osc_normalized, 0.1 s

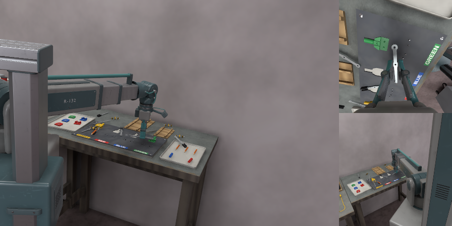R 503 -438 53, 0 0 -100, -99 16 0, 10. Base. Camera -797 -334 607, 94 -16 -31, -12 -98 13

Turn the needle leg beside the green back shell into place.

[-0.010, -0.014, -0.002, 0.001, 0.000, 0.220, 0.84, 0.000, 0.000, 0.000]
